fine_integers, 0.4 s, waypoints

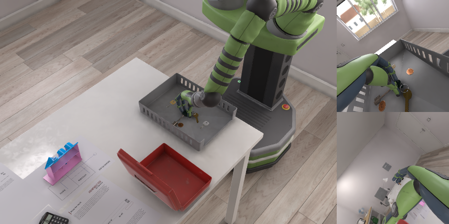R 653 -122 582, 75 66 -7, 66 -75 1, 118, tips 15 -28 141, 23 110 144, 6 110 144. L 608 52 24, -2 -16 -99, 12 98 -16, 24, tips 15 -22 147, 23 -60 144, 6 -62 144. Camera 1570 832 1345, -50 -46 -73, -67 74 -1
65308,-12239,58174,-18665,-7219,-17555,11810,1507,-2774,14082,2316,11015,14384,617,11042,14376,60779,5210,2391,-1884,-31201,2535,2386,1471,-2233,14675,2290,-6010,14369,594,-6228,14440

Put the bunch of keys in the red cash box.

65329,-12231,58163,-18662,-7227,-17565,11810,1507,-2773,14083,2316,11015,14384,617,11042,14376,60805,5638,2835,-1852,-30493,6594,893,1565,-3166,14667,2203,-5490,14210,593,-5714,14214
